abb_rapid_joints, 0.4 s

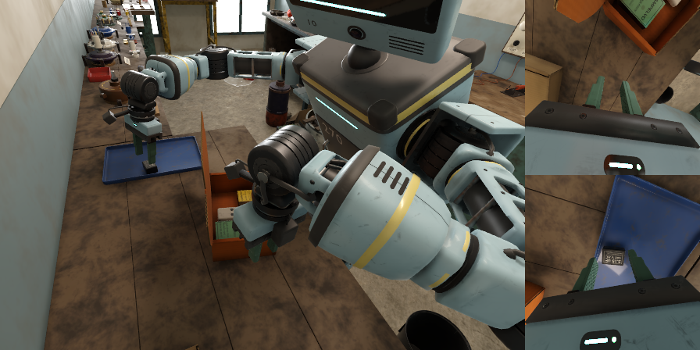R joints 115 42 -83 81 83 -84 12, 626 -269 64, 13 6 -99, 45 -89 1, 55. L joints 131 53 -88 113 101 -93 -19, 471 232 163, 2 -7 -100, -99 -17 -1, 30. Torso joints 353. Base. Camera 622 481 574, -37 -68 -64, -90 42 7
T_ROB_R: MoveAbsJ [114.7,41.6,-82.7,80.9,82.9,-84.3,12.0], vmax, fine, tool0;
T_ROB_R: g_MoveTo 54.6;
T_ROB_L: MoveAbsJ [131.4,52.8,-87.7,113.2,101.0,-93.1,-19.1], vmax, fine, tool0;
T_ROB_L: g_MoveTo 29.7;
Set_torso [353.1];
Set_base [0.0,0.0,0.0];

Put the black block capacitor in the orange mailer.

T_ROB_R: MoveAbsJ [114.4,40.3,-83.5,81.4,79.0,-86.1,46.4], vmax, fine, tool0;
T_ROB_L: MoveAbsJ [131.2,52.8,-87.8,113.2,100.9,-93.0,-19.1], vmax, fine, tool0;
Set_torso [354.6];
Set_base [-0.1,0.0,0.0];
